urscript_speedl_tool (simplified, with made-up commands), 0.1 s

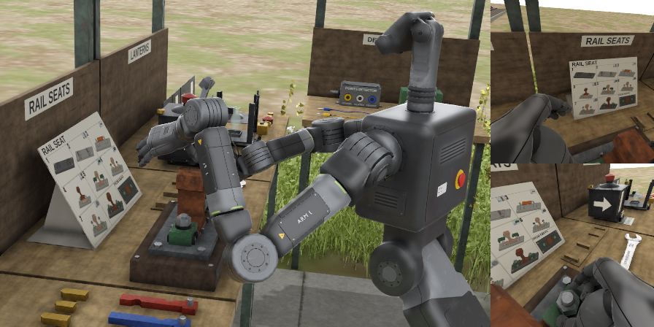R -86 661 1722, -63 77 -11, -16 0 99, 26, tips 15 18 124, 15 75 126, 6 44 74, -10 40 66, -21 39 59. L -141 475 1474, 10 77 63, 99 0 -15, 96, tips 15 12 123, 21 -106 124, 4 -106 125, -13 -107 122, -28 -104 102. Base. Camera 794, 2 31 95, 100 -6 0

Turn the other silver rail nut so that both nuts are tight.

right: speedl(in_tool([0.006, -0.005, -0.031, 0.00, 0.00, 0.00]), a=5)
right: rq_move(178)
right: set_thumb([0.001, -0.033, 0.000])
right: set_index([0.001, 0.024, 0.000])
right: set_middle([0.000, 0.000, 0.000])
right: set_ring([0.000, 0.000, 0.000])
right: set_little([0.000, 0.000, 0.000])
left: speedl(in_tool([0.000, 0.000, 0.000, 0.00, 0.00, 0.00]), a=5)
left: rq_move(0)
left: set_thumb([0.000, 0.000, 0.000])
left: set_index([0.000, 0.000, 0.000])
left: set_middle([0.000, 0.000, 0.000])
left: set_ring([0.000, 0.000, 0.000])
left: set_little([0.000, 0.000, 0.000])
set_base([0.000, 0.000, 0.00])
